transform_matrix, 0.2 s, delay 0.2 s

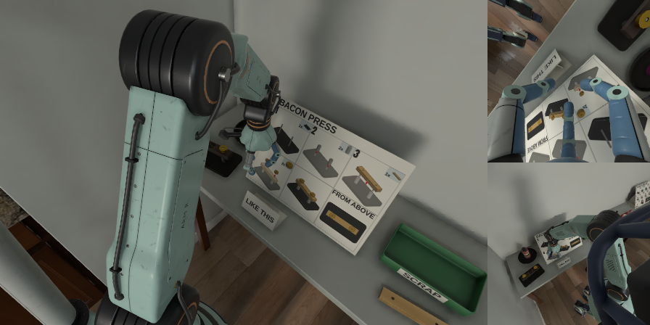R 446 18 164, 0 -1 -100, 100 -7 0, 44, tips 0 -32 147, 25 14 147, -25 14 147. Base. Camera -71 -189 811, 59 29 -76, 43 -90 -1
matrix: 0.068 0.998 -0.004 0.446 0.998 -0.068 -0.010 0.018 -0.010 -0.003 -1.000 0.164; gripper: 0.044; thumb: 0.000 -0.032 0.147; index: 0.025 0.014 0.147; middle: -0.025 0.014 0.147
base: 0.000 0.000 0.000

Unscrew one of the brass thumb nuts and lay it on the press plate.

matrix: 0.465 0.885 -0.001 0.492 0.885 -0.465 0.000 0.105 -0.001 -0.001 -1.000 0.150; gripper: 0.026; thumb: 0.000 -0.029 0.147
